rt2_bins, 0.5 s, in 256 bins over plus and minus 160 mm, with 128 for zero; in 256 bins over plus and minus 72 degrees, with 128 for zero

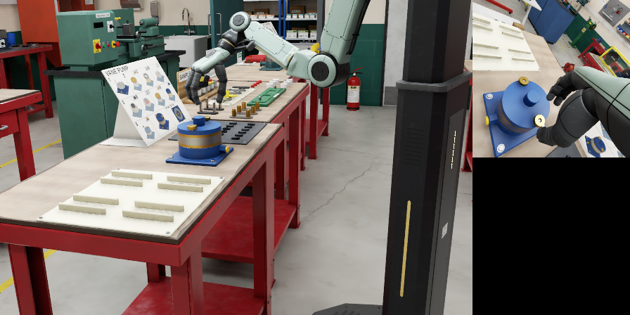R 560 106 174, 4 4 -100, 50 86 5, 58, tips 20 18 148, 31 95 150, 8 95 150, -13 49 79. Base. Camera -507 1352 490, 58 -76 -30, -80 -60 -2

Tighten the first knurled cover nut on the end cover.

0 105 124 172 128 128 102 122 128 128 128 128 128 128 128 128 128 128 128 128 128 128 128
